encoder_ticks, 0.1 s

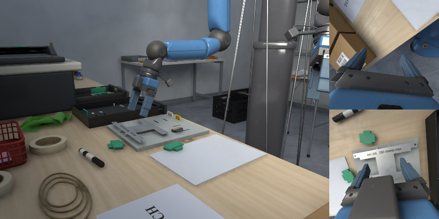R joints 22 -14 104 -1 -68 3, 405 -351 99, 34 -16 -93, -42 -91 0, 88. L joints -3 -19 131 0 -90 105, 387 201 223, 37 -2 -93, -91 -21 -36, 94. Torso joints 789. Base. Camera 1111 216 349, -81 -52 -27, -54 84 -1
2304,1894,3227,2039,1273,2081,88,2012,1827,3538,2046,1029,3246,94,789,0,0,2048

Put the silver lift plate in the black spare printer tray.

2305,1894,3227,2040,1273,2079,88,2010,1827,3539,2045,1028,3248,94,789,0,1,2048
